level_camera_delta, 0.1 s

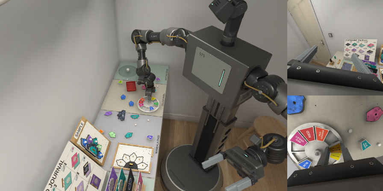R 46 1162 1211, 2 99 13, 16 -13 98, 36. L 220 610 292, -92 15 -37, -27 44 86, 110. Base. Camera 1199, 0 69 73, 100 0 0

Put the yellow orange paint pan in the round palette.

R501502500494500501490 B500500500
